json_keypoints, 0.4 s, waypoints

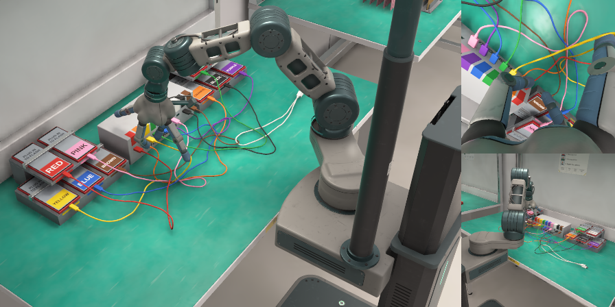R 589 126 116, 18 0 -98, -1 100 0, 26, tips 0 -23 157, 121 0 140, 0 22 157, -124 0 138. Base. Camera -368 1107 1201, 44 -62 -64, -82 -58 0
{"arm": {"points": [567.7, 126.0, 233.6, 589.3, 103.2, 115.5, 589.0, 149.4, 115.5], "thumb": [0.0, -22.9, 157.4], "index": [121.1, 0.0, 140.3], "middle": [0.0, 22.4, 157.5], "ring": [-123.9, 0.0, 138.2]}, "base": [0.0, 0.0, 0.000]}

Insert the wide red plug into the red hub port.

{"arm": {"points": [524.5, 127.0, 256.8, 582.2, 104.2, 151.4, 582.1, 150.9, 151.6], "thumb": [0.0, -22.6, 157.3], "index": [129.2, 0.0, 133.3], "middle": [0.0, 22.9, 157.5], "ring": [-123.9, 0.0, 137.7]}, "base": [0.1, 0.0, 0.000]}
